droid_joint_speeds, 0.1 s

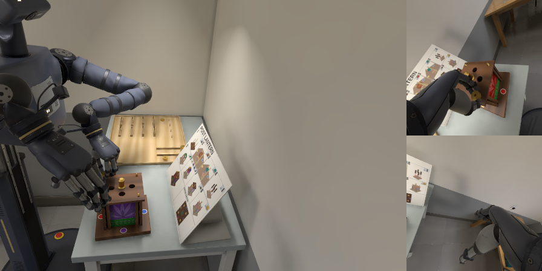R joints 95 95 -63 126 82 -90 45, 400 -421 417, 0 0 -100, 97 -26 0, 96, tips 15 -12 123, 21 106 124, 4 106 125, -13 107 122, -28 104 102. L joints 71 12 -96 132 33 -93 86, 320 -73 183, -1 0 -100, -85 53 0, 18, tips 15 -31 124, 24 -64 125, 6 -63 125, -10 -42 56, -22 -41 51. Torso joints 766. Base. Camera 615 -836 817, 5 87 -50, 99 1 11

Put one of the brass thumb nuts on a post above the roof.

[0.00, -0.01, 0.00, 0.00, 0.00, 0.00, 0.00, 0.00, 0.000, 0.000, 0.000, 0.000, 0.000, 0.000, 0.000, 0.000, 0.000, 0.000, 0.000, 0.000, 0.000, 0.000, 0.000, -0.05, 0.03, -0.07, -0.03, -0.09, 0.06, -0.01, 0.97, 0.000, 0.000, 0.000, 0.000, 0.000, 0.000, 0.000, 0.000, 0.000, 0.000, 0.000, 0.000, 0.000, 0.000, 0.000, 0.000, 0.000, 0.000, 0.00]
